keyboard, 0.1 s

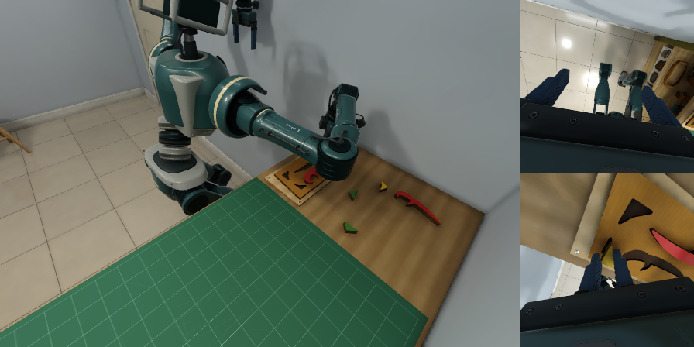R 263 530 710, -10 99 6, -13 4 -99, 19. L -60 308 1162, 0 100 0, 67 0 -74, 110. Base. Camera 578, 2 70 72, 100 -4 0

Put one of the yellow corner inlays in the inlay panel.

R> f3 w1 k1 j1 x3
